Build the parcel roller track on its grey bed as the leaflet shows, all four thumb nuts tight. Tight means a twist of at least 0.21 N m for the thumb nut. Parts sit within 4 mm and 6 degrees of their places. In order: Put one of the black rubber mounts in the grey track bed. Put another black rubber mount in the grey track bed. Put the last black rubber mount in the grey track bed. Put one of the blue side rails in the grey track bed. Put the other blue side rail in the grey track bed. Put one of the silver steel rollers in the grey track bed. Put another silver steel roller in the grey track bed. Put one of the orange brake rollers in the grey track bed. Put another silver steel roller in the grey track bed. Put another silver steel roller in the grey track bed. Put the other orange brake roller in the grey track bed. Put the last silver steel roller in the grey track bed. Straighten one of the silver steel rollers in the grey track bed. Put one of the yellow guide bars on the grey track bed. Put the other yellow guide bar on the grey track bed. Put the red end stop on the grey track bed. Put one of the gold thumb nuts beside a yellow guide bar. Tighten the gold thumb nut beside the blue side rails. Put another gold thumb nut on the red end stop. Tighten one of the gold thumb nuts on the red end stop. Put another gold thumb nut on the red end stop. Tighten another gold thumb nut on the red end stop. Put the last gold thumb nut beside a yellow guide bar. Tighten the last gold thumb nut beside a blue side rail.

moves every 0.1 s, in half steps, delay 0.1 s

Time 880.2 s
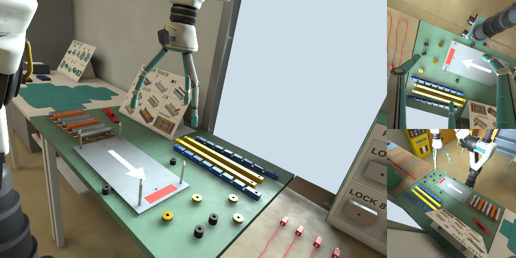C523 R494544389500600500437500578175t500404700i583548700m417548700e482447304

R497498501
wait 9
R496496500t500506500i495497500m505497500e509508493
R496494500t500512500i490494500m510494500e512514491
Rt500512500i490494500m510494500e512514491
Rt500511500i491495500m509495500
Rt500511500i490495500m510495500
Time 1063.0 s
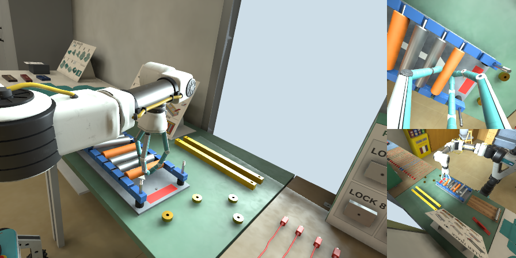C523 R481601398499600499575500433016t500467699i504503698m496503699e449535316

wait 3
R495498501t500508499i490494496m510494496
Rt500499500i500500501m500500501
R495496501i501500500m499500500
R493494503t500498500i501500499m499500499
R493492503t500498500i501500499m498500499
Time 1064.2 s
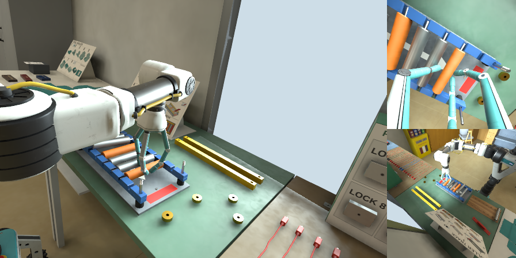C523 R480599398499600499575500433040t500460699i518510699m484510699e449535316

R496482502t500499501i511506501m488506500
R497486501t500499501i501501501m498502500
Rt500501500m503499500
Rt500502500
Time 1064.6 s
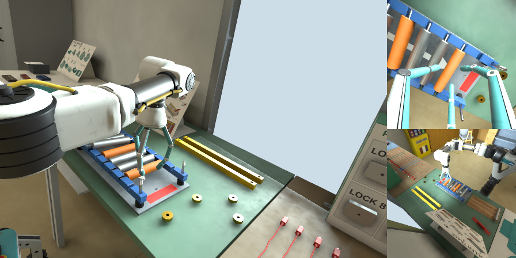C523 R480597398499600499575500433057t500459700i527516700m472516699e449534317

R497496501t500503500m501499500
Rt500504500
Rt500504500
Rt500504500
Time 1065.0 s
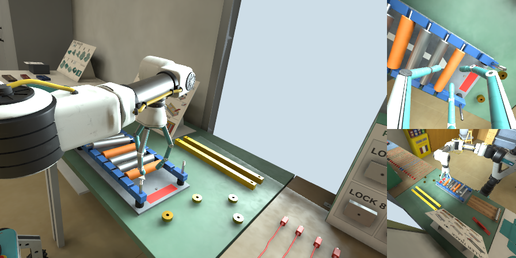C523 R480597398499600499575500433053t500464700i527515700m473515699e449534317

Rt500504500
R497494501t500499500i504503500m496503500
R497478501t500497500i505503500m495503500
R493462503
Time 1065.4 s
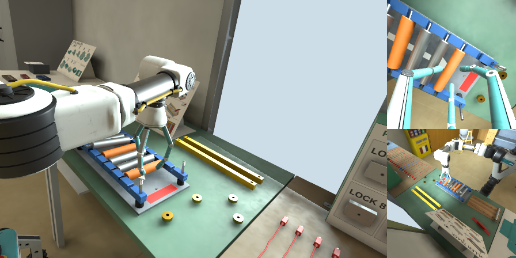C523 R480596398499600499575500433057t500464700i530517700m470517699e449534317

R475458518
R453468535500498500500
R425478558
R407484573
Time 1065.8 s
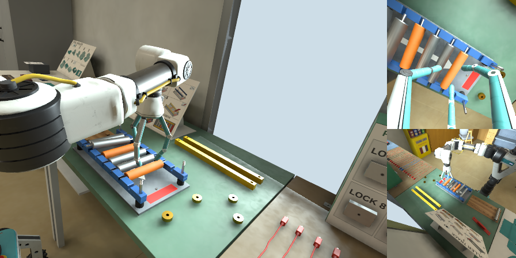C523 R474591404499600499575500434060t500463700i531518700m469518699e451533320

R396488584500498500500e522496560
R394490588
R392492587500498500500
R392494587
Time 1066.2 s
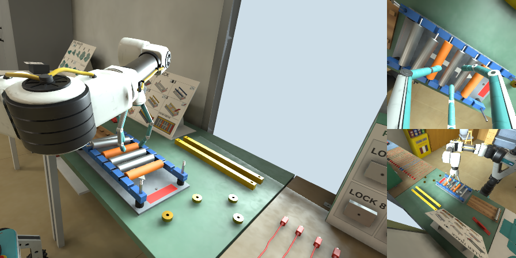C523 R456589419499600499576500435060t500463700i531518700m469518699e455532333

R392496587
R392496587502498501500
R392498587e509496601
R392498587
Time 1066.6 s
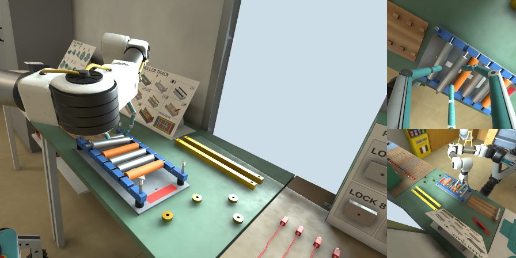C523 R437589435499600499576500435060t500463700i531518700m469518699e459532352

R392498587500498500500
R390498586
R390500586
R393500585503498499500
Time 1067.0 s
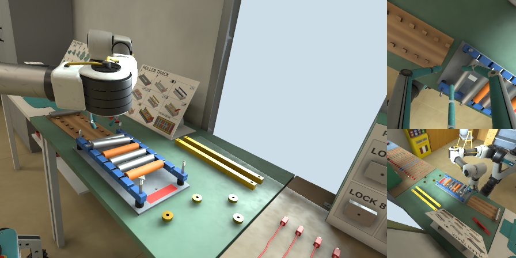C523 R419589451500600499577499436060t500463700i531518700m469518699e458531375

R393500585
R393500585
R392502587502498501500
R392504587
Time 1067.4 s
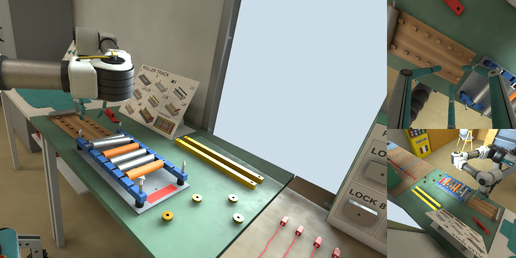C523 R400589467500600499578500437060t500463700i531518700m469518699e451531397

R392504587
R392504587
R392504587503498499500
R393506585
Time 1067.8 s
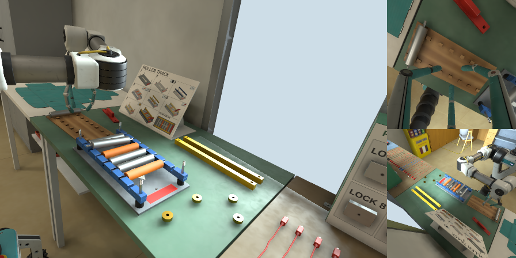C523 R382591484500600499578500438060t500463700i531518700m469518699e439530418

R399508579
R410510572
R429512555502498501500
R450512540
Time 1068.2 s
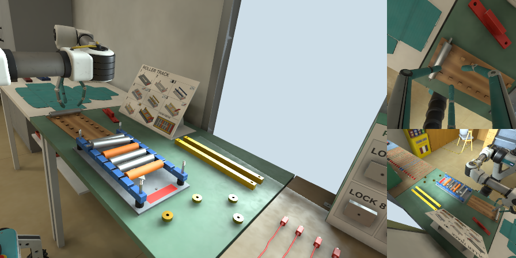C523 R366593497500600500579500438060t500463700i531518700m469518699e425530432

R472508520
hold
hold
R498498499501500498500
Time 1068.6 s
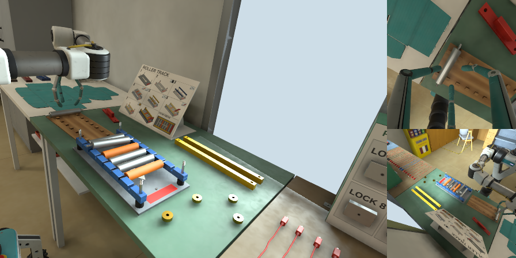C523 R362594500500600500579500439060t500463700i531518700m469518699e422531435

hold
hold
hold
R498516499
R498534499
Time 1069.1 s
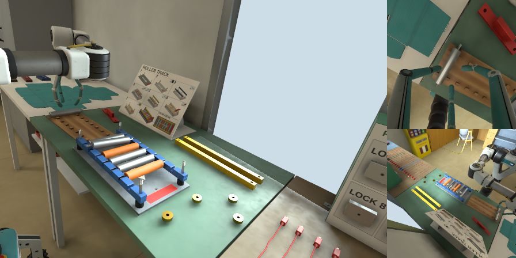C523 R363594500500600500579500439060t500463700i531518700m469518699e422531435

R498542499
R498538499
R498532499
R498528499
